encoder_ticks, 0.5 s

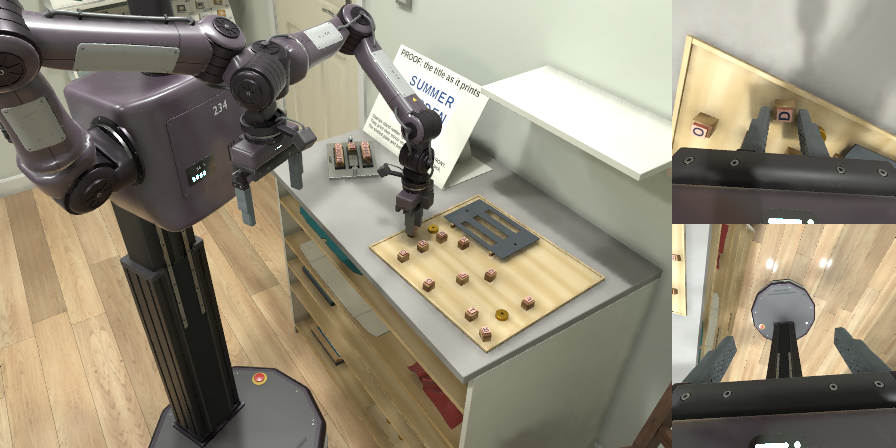R joints 160 21 -113 125 -51 55 -159, 306 -29 426, 0 0 -100, 0 -100 0, 110. L joints 81 92 -118 106 -54 -9 101, 299 467 37, 0 0 -100, -1 100 0, 30. Torso joints 819. Base. Camera 887 -610 1004, -48 62 -62, 81 59 -4
3870,2288,758,3476,1472,2670,236,110,2972,3100,703,3255,1433,1940,3200,30,819,0,0,2048

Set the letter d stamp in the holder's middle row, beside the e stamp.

3870,2288,758,3476,1472,2670,236,110,2964,3091,698,3245,1448,1943,3200,17,819,0,0,2048
